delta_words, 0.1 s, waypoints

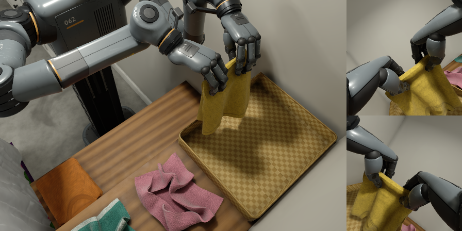R 120 551 407, 47 85 -24, 66 -52 -54, 3, tips 18 41 122, 25 61 125, 6 60 124, -13 54 121. L 182 552 455, 14 85 -52, -41 52 75, 3, tips 16 -35 124, 24 -54 125, 6 -54 126, -13 -49 122. Base. Camera 2010, 2 87 49, 100 -2 0

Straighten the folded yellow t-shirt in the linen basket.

R left 5 up 4 away 6 tipaway 0 close 3t502517493i499484494m500494497r500500499 L left 5 up 4 away 6 tipaway 0 close 3t503473489i499516493m500510496r500501499 B480500500
